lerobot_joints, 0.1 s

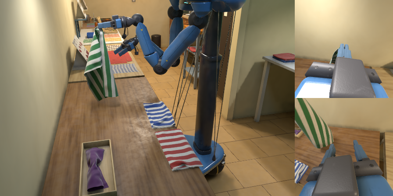R joints 20 -6 137 41 -77 -32, 512 -221 1079, 83 38 -41, 42 -91 0, 60. L joints -24 31 130 -24 -78 8, 627 65 1322, 99 -1 -10, -1 -100 0, 2. Torso joints 688. Base. Camera 649 1578 1540, -17 -89 -42, -98 20 -2
{"right_j1.pos": 19.7, "right_j2.pos": -5.7, "right_j3.pos": 137.2, "right_j4.pos": 40.7, "right_j5.pos": -77.3, "right_j6.pos": -32.5, "right_grip.pos": 63, "left_j1.pos": -24.2, "left_j2.pos": 30.5, "left_j3.pos": 129.8, "left_j4.pos": -24.0, "left_j5.pos": -77.8, "left_j6.pos": 8.0, "left_grip.pos": 2, "t1.pos": 687.7, "forward.pos": 0.0, "left.pos": 0.0, "turn_left.pos": 0.0}

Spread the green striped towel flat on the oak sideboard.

{"right_j1.pos": 19.6, "right_j2.pos": -5.7, "right_j3.pos": 137.1, "right_j4.pos": 40.7, "right_j5.pos": -77.3, "right_j6.pos": -32.4, "right_grip.pos": 63, "left_j1.pos": -24.0, "left_j2.pos": 30.5, "left_j3.pos": 129.7, "left_j4.pos": -23.9, "left_j5.pos": -77.8, "left_j6.pos": 7.9, "left_grip.pos": 0, "t1.pos": 687.7, "forward.pos": 0.0, "left.pos": 0.0, "turn_left.pos": 0.0}
